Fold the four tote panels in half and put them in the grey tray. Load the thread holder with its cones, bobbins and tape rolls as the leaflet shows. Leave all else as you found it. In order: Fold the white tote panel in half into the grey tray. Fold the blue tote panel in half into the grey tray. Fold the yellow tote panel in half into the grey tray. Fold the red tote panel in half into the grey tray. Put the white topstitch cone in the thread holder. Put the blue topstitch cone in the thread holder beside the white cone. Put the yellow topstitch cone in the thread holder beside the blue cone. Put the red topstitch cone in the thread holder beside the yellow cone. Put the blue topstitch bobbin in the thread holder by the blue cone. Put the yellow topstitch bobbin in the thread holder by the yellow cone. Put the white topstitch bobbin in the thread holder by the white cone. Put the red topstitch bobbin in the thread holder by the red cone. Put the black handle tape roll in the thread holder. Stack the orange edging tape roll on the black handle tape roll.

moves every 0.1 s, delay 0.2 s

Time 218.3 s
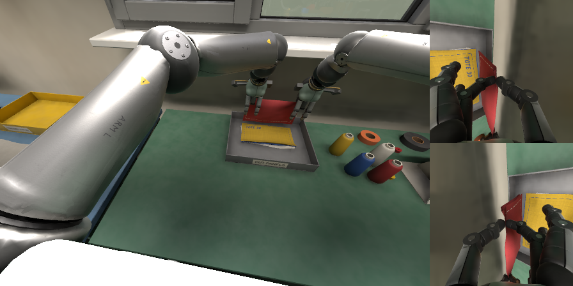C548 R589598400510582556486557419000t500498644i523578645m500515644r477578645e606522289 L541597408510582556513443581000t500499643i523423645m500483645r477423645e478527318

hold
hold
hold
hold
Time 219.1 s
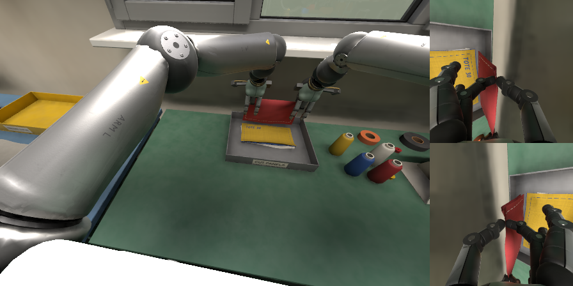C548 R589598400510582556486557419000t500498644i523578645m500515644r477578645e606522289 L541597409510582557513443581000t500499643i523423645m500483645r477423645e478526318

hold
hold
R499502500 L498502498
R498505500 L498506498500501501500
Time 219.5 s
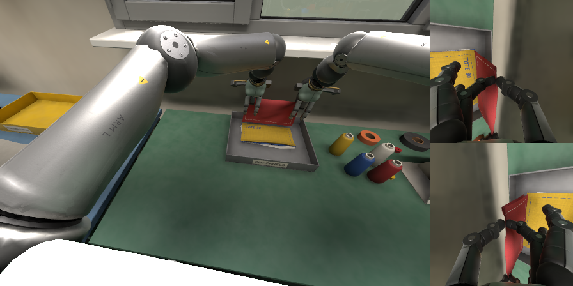C548 R589598400510582556486557419000t500498644i523578645m500515644r477578645e606522289 L541597409510582557513443581000t500499643i523423645m500483645r477423645e478526318

R498508500499500500500 L499509499499501501500
R498509498 L499510498
R498509495497500501500 L498510494497500500500
R498509491496500501500 L497510490496500501500
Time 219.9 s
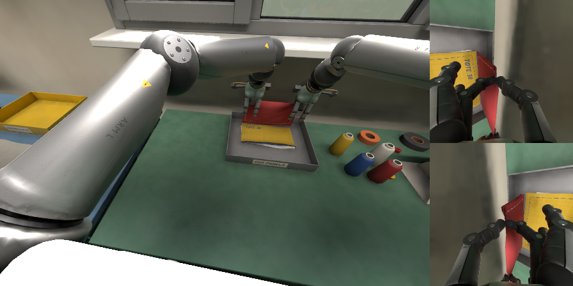C548 R589601400510583556486556419000t500498644i523578645m500515644r477578645e606524290 L541601408509583556514444581000t500499643i523423645m500483645r477423645e478528319

R497509487495500501500 L497509487495500501500
R497510485495500501500 L496509485495500501500
R497509485495500501500 L495510484495500501500
R497509485495500500500 L496510485495500501500
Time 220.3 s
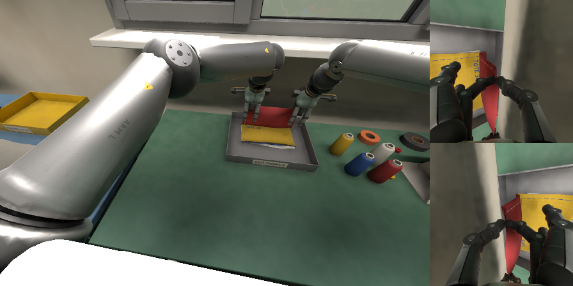C548 R588606395508586550485550415000t500498644i523578645m500515644r477578645e606525290 L540606404508586550515450585000t500499643i523423645m500483645r477423645e478529319

R496509487495500500500 L496510486495500500500
R497510487495500501500 L496510487495500500500
R497510487495500501500 L496510488495500501500
R497510488495500501500 L497510487495500501500
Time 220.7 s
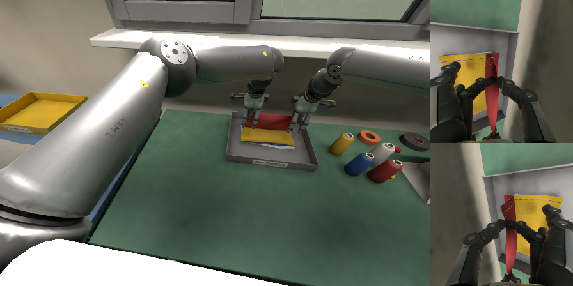C548 R587611389507590543485544411000t500498644i523578645m500515644r477578645e607526290 L539611398507590543516456589000t500499643i523423645m500483645r477423645e477530320

R497510488496500500500 L497510487495500501500
R497510487496500500500 L496510488495500501500
R497510487495500501500 L496510487496500501500
R497510488495500501500 L496510487496500500500
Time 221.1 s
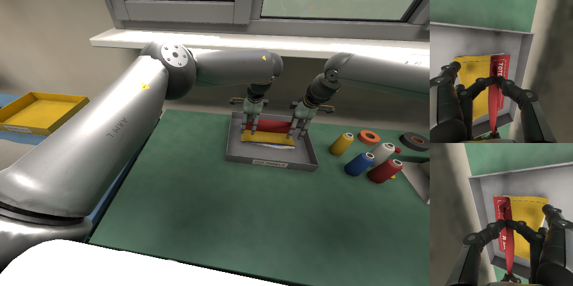C548 R586616384507593537484538409000t500498644i523578645m500515644r477578645e607527290 L538616393506593536516463592000t500499643i523423645m500483645r477423645e477531321

R497509488495500501500e496501503 L496510487495500500500
R497509487495500501500 L497510487495500501500
R497508488496500500500t500520488m500473487 L497510487495500501500
R498510487496500500500 L497509487495500501500
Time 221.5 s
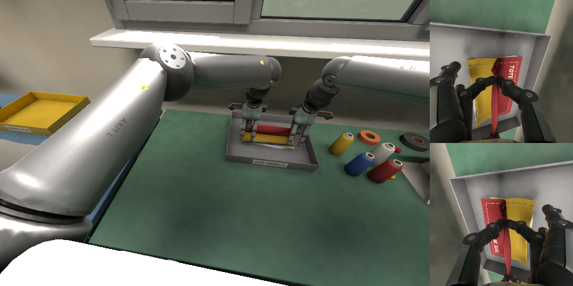C548 R585621379505595530484530406000t500498644i523578645m500514644r477578645e607528291 L537620387505595530517470594000t500499643i523423645m500483645r477423645e476533321

R497509487495500500500 L497509487496500501500
R497508487495500500500 L497509487496500501500
R497508488497500501500 L496508487496500500500
R497507488498500501500 L496506488497500500500
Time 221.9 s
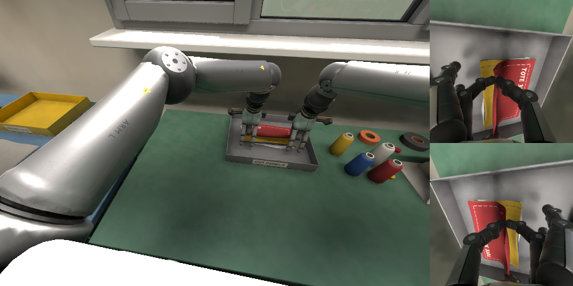C548 R584625374504597523484524404000t500498644i523578645m500514644r477578645e607529291 L536625382503597523517477596000t500499643i523423645m500483645r477423645e476535322

R497504490498500500500 L497504490
R498502493 L498503493
R498501496 L498501496
hold
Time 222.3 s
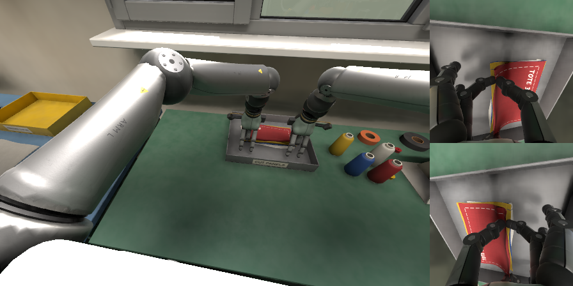C548 R584628370504598521483521404000t500498644i523578645m500514644r477578645e608530290 L536628378503598521517479596000t500499643i523423645m500483645r477423645e474535323

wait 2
Rt500519488i500501500m500474487r500501499 Lt500483489i500499500m500529485r500499500
Rt500506495i500508496m500484494r500508496 L498499499499499500500t500496496i500491496m500519492r500491496
R500499498t500487500i500517491m500500501r500516491 L498499498t500516501i500482490m500502499r500486492
R500499498499500500500t500477501i500515491m500510503r500518489 Lt500521501i500482489m500493501r500483489
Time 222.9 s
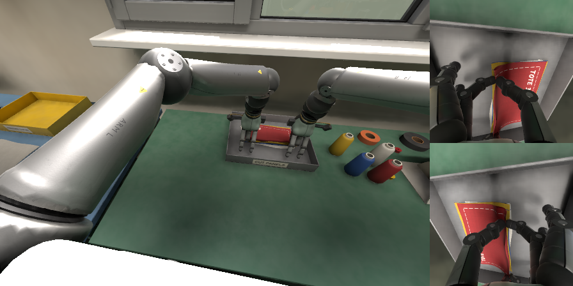C548 R584628370504598521483521404000t500498644i523580644m500514644r477579644e608530290 L535628378503598520516480597000t500499643i523421644m500484645r477420644e474535323

R499498498t500476501i500515490m500513503r500515490 L498498498t500524502i500485489m500490502r500485490
R498498498498500500500t500482501i500509493m500511502r500512491 L498498498498500500500t500520501i500489492r500487490
R498498498497500501500t500491500i500508493 L498498498497500500500t500512501m500495501r500492494
R499498498496500501500t500497500i500504496m500501500 L499499498496500500500
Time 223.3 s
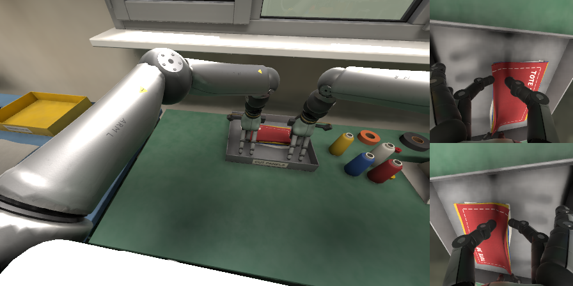C548 R584628369503598519483519403029t500476645i523598633m500523647r477599632e608530291 L535627378503598518516481597026t500521645i523401632m500477647r477402633e474535323

R499498498496500501500i500504497 L499498498496500501500t500502500
R499497498496500500500i500502498 L499497497495500501500
R499496498495500500500i500504496 L498496497495500501500
R499494498495500501500i500502498 L498495498496500501500
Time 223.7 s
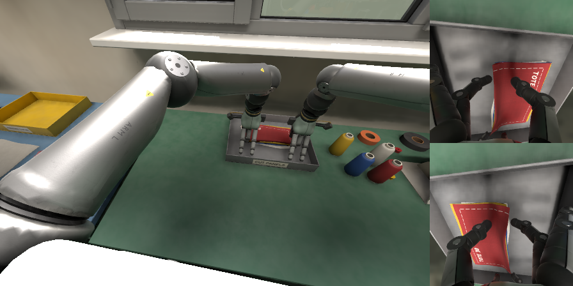C548 R584627368502599513483513402034t500473645i523601631m500525647r477601630e605530293 L535627377502599512516488598033t500526645i523397629m500475647r477397629e478537321

R499491499496500501500 L498492498496500501500
R499486499496500500500 L498487498496500500500
R498481497496500500500 L498481497497500500500
R497478495 L497477495498500500500
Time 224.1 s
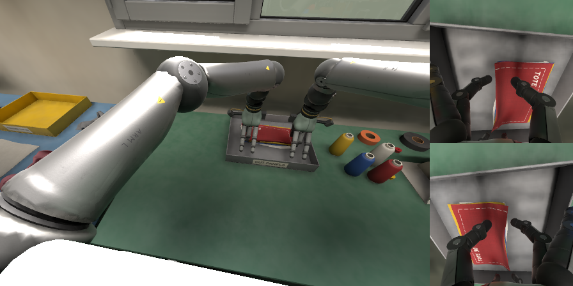C548 R584624368501600506483506402034t500473645i523603629m500525647r477601630e602528295 L535623377501600505517495598033t500526645i523397629m500475647r477397629e482537319

R498474492499500500500 L497474491499500500500
R498472488 L496473487
R496474483 L495475482e489477500
R495478479 L494478479e484477501
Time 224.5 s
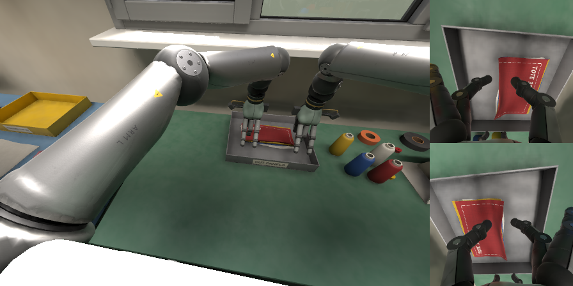C548 R583613365501600503483504401034t500473645i523603629m500525647r477602630e602523292 L535613374501600504517496599033t500526645i523397629m500475647r477397629e481530318

R496483479 L495483479e485482501
R496489483 L496490482e489487500
R497496490 L497496489499500500500
R499499496
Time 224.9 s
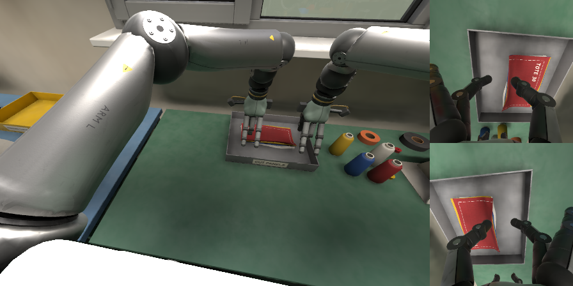C548 R582606357501600504483504401034t500473645i523603629m500525647r477602630e607518287 L533606366501600504517496599033t500526645i523397629m500475647r477397629e473520319

hold
hold
L498498498
R498496498e497496502 L498496498
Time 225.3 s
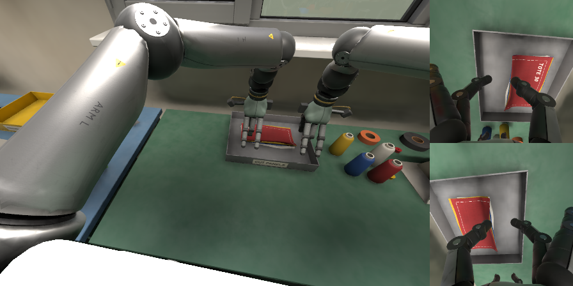C548 R582606356501600503483503401034t500473645i523603629m500525647r477602630e607518286 L533606365500600503517497599033t500526645i523397629m500475647r477397629e473520318

R498492499e497492502 L499493499e503497500
R499488499e497489502 L499489499e504493500
R499485499e498487502 L499485498e503488500
R499480499e498483503 L498480499e503483500
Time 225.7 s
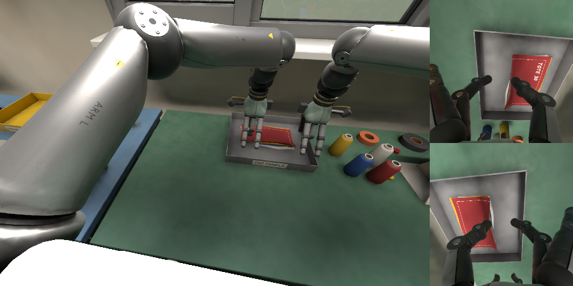C548 R582606356501600503483503401034t500473645i523603629m500525647r477602630e607517286 L533605365501600503517497599033t500526645i523397629m500475647r477397629e473520319

R499477499e498480502 L498477499e503481499
R499474499e497479502 L498474499e503480498
R499474499e497480502 L499475498e504481498
R499477499e498481502 L499478498e504482499
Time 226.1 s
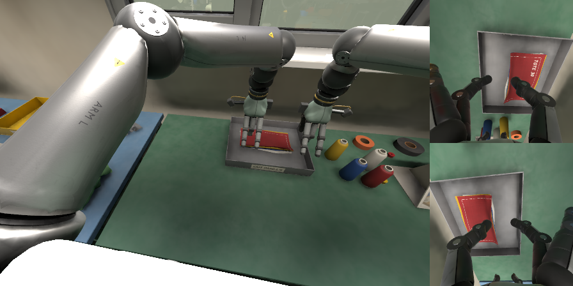C548 R582605356501600503483503401034t500473645i523603629m500525647r477602630e607517286 L533604365501600503517497599033t500526645i523397629m500475647r477397629e473519318

R499480499e498482503 L498481499e503483500
R499480499e498481503 L498480499e503483500
R498478499e498480502 L498479499e503482500
R498478498e498480502 L498478498e503482500
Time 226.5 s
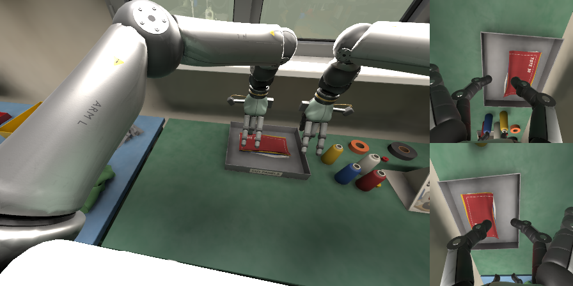C548 R582604356501600503483503401034t500473645i523603629m500525647r477602630e607517285 L533604365500600503517497599033t500526645i523397629m500475647r477397629e473519318

R499479499e498481503 L498478498e503482500
R499478499e498481503 L499478498e504481499
R499479499e498481503 L499480499e504482499
R499479499e498480502 L498479499e503483500
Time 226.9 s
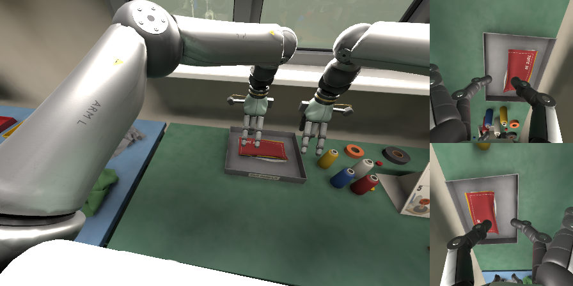C548 R582604356501600503483503401034t500473645i523603629m500525647r477602630e607517285 L533604365501600503517497599033t500526645i523397629m500475647r477397629e473519318

R499477499e497480502 L498478499e503482500
R498478499e498481502 L498478499e503482499
R498480498e498482503 L498480498e504483500
R499479498e498481503 L499479498e504482500
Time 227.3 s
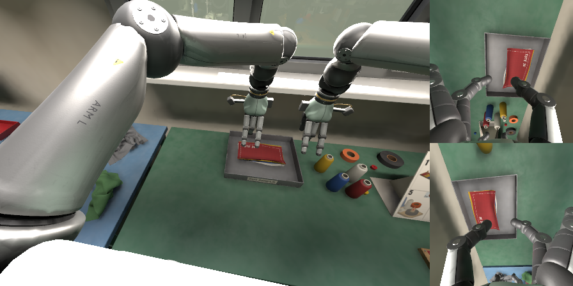C548 R582604356501600503483503401034t500473645i523603629m500525647r477602630e607516285 L533603365501600503517497599033t500526645i523397629m500475647r477397629e473519318

R499479499e498481503 L499479498e504482500
R499477499e497480503 L498478499e503481499
R498479499e497481503 L498480499e503483500
R498479499e498481503 L498479498e503482500
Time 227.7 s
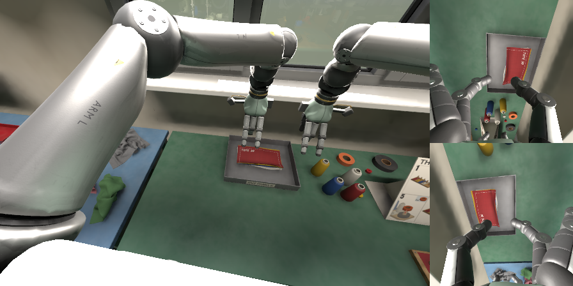C548 R582604356501600503483503401034t500473645i523603629m500525647r477602630e607517285 L533604365500600503517497599033t500526645i523397629m500475647r477397629e473519318

R498477499e498480503 L498478498e504481499
R499477498e498480502 L498478499e504481499
R499479498e498481502 L499479498e504483500
R499479499e497481503 L499479498e504483500
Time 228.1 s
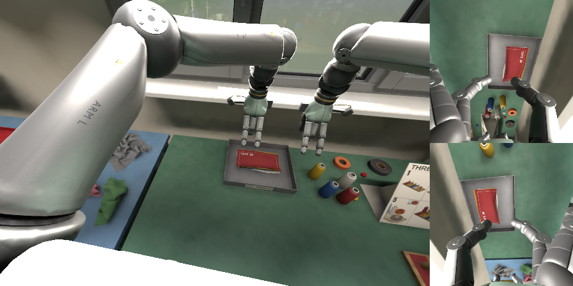C548 R581604356501600503483503401034t500473645i523603629m500525647r477602630e607517285 L533604365500600503517497599033t500526645i523397629m500475647r477397629e473519318

R499480499e497481503 L498480499e503483500
R498483499e498483503 L498483499e503484501
R498487499e498487504 L498488498e503488501
R499491499e498492503 L498492499e503494500
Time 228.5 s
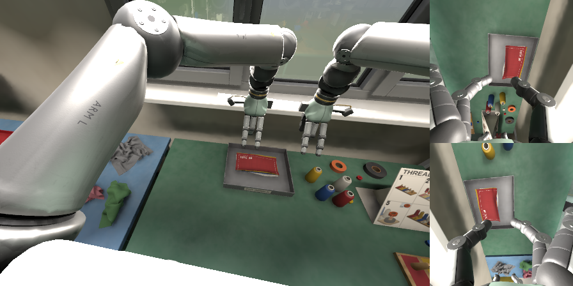C548 R581605356501600503483503401034t500473645i523603629m500525647r477602630e607517285 L533605365501600503517497599033t500526645i523397629m500475647r477397629e472520318

L498496499
hold
R498498499
hold
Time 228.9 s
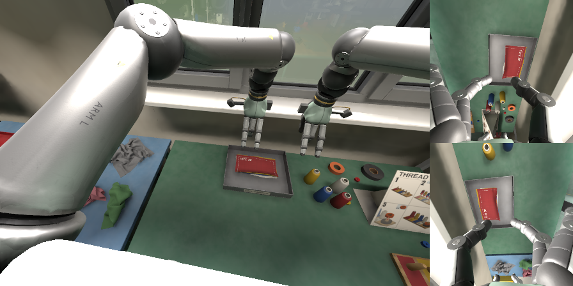C548 R582606356501600503483503401034t500473645i523603629m500525647r477602630e607517285 L533606365500600503517497599033t500526645i523397629m500475647r477397629e472520318

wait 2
B502495493
B504485481
B507475468
B510466456
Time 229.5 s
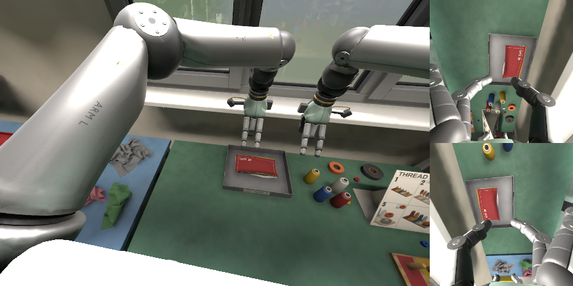C548 R582605356501600503483503401034t500473645i523603629m500525647r477602630e611517284 L534605365501600503517497599033t500526645i523397629m500475647r477397629e477520319

B512457445
B513450437
B513447431
B514444427
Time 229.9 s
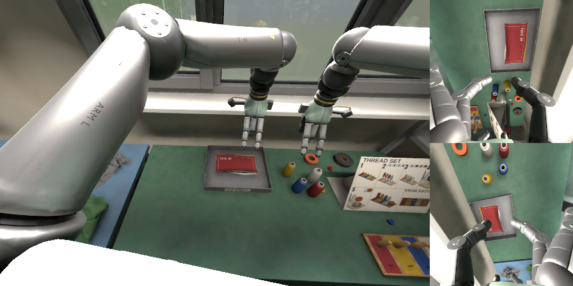C548 R583606356501600503483503401034t500473645i523603629m500525647r477602630e613517282 L534606365501600503517497599033t500526645i523397629m500475647r477397629e480520318

B514443426
B513445428
B513447431
B512452437
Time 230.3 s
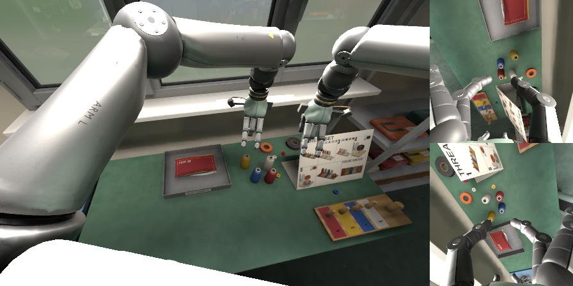C548 R581606356501600503483503401034t500473645i523603629m500525647r477602630e612517282 L533605364500600503517497599033t500526645i523397629m500475647r477397629e478520318

B511460448
B509467457
B507477470
B504488483
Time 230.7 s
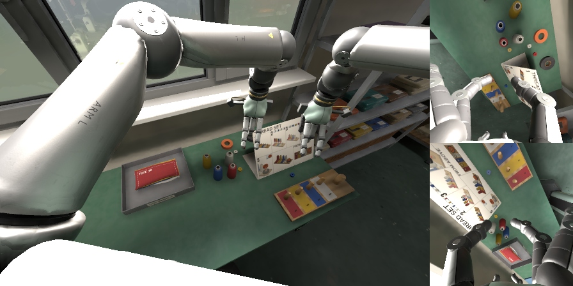C548 R580606356500600503483503401034t500473645i523603629m500525647r477602630e607517284 L532605364500600503517497599033t500526645i523397629m500475647r477397629e472520319

B502496493
B506496490
B514491480
B523485468
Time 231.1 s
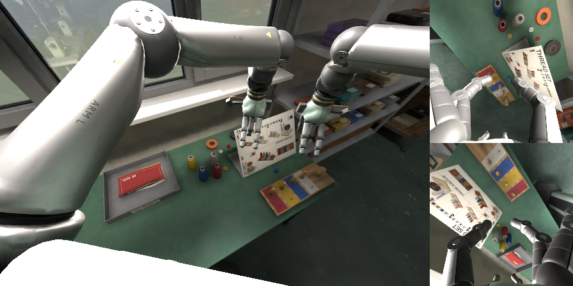C548 R580606356501600503483503401034t500473645i523603629m500525647r477602630e607517286 L532605365500600503517497599033t500526645i523397629m500475647r477397629e472520320

B529480457
B535475448
B540471440
B542470436
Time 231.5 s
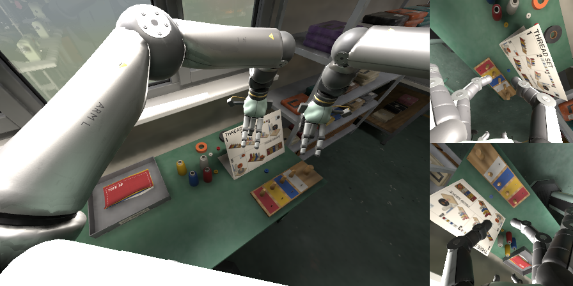C548 R583606357501600503483503401034t500473645i523603629m500525647r477602630e612518286 L534605365501600503517497599033t500526645i523397629m500475647r477397629e479521321

B544468431
B545467430
B544468431
B542469434
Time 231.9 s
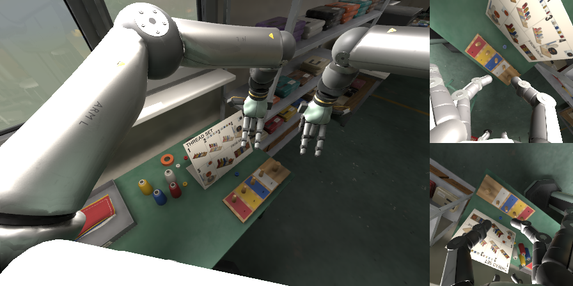C548 R582606356501600503483503401034t500473645i523603629m500525647r477602630e612517284 L533605364501600503517497599033t500526645i523397629m500475647r477397629e478520321

B540471439
B536474445
B530479455
B523484465
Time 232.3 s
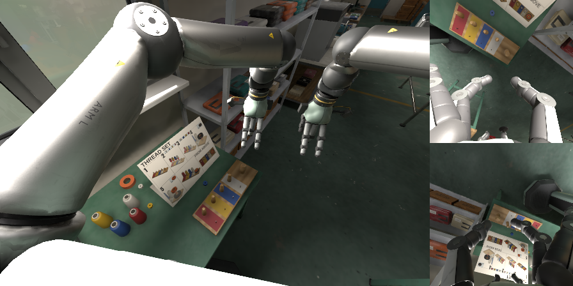C548 R581606356500600503483503401034t500473645i523603629m500525647r477602630e609517284 L533606364500600503517497599033t500526645i523397629m500475647r477397629e475520319

B517489474
B508495487
hold
hold
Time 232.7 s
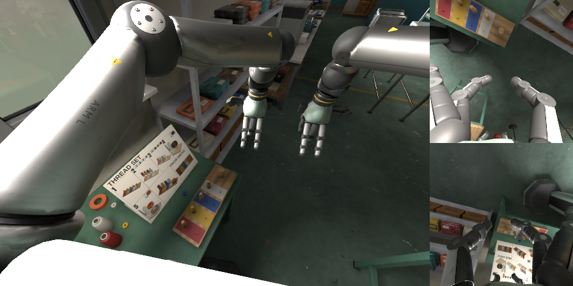C548 R580606355500600503483503401034t500473645i523603629m500525647r477602630e606517284 L532605364500600503517497599033t500526645i523397629m500475647r477397629e470519318

hold
hold
hold
hold
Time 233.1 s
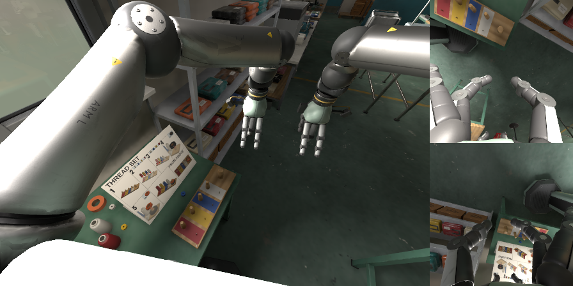C548 R581605356501600503483503401034t500473645i523603629m500525647r477602630e608517286 L533605365501600503517497599033t500526645i523397629m500475647r477397629e473520319

hold
hold
hold
hold
